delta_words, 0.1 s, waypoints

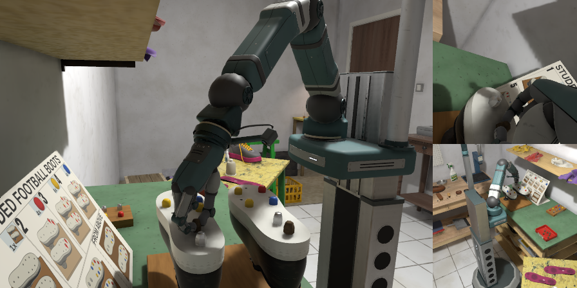R -32 226 456, -3 100 2, -55 0 -83, 3, tips 19 34 107, 18 59 109, 7 45 63. Base. Camera 409, 0 19 98, 100 -1 0

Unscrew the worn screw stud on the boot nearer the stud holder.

R left 2 up 4 tipaway 6 ccw 19 tipleft 13 close 3t500517489i504482488m500500500 B500500499
